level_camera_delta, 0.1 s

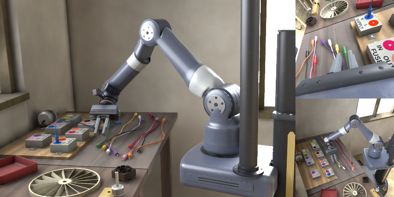R -199 411 1387, -16 61 -77, -98 1 21, 21. Base. Camera 458, -1 20 98, 100 4 0

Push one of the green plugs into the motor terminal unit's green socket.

R498512480500501500500 B500500500
